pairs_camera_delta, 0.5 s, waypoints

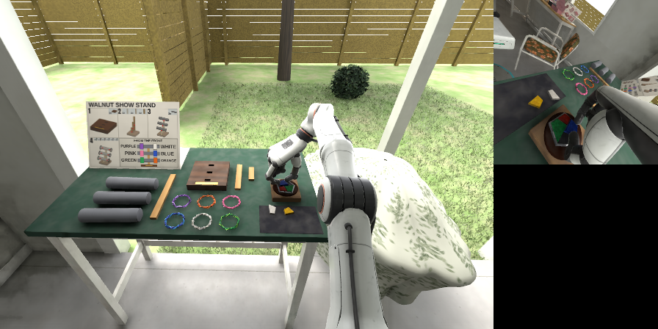R 137 72 894, -1 81 58, -96 16 -24, 9, tips 25 44 155, 26 85 157, 9 64 89, -14 61 80, -31 59 72. Base. Camera 618, 0 -81 -58

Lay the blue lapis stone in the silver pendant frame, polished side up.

position x=-5 y=+4 z=+2 rotation rx=-0.1 ry=+0.7 rz=+0.1 grip=-9 thumb thumb_x=+1 thumb_y=+10 thumb_z=-4 index index_x=+2 index_y=-9 index_z=-5 middle middle_x=+0 middle_y=+0 middle_z=+0 ring ring_x=+0 ring_y=+0 ring_z=+0 little little_x=+1 little_y=+0 little_z=+0 | base forward=+0 left=+0 turn_left=+0.0
